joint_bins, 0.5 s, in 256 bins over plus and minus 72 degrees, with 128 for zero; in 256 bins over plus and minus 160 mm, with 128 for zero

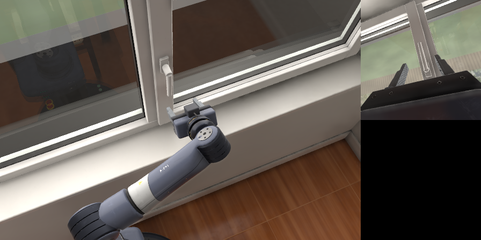R joints 79 7 65 -126 -91 111, 309 -342 1405, 82 -1 -57, 2 100 0, 70. Torso joints 540. Camera -180 -123 2365, 42 -18 -89, -38 -92 1

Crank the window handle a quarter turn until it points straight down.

135 128 123 130 120 129 162 128
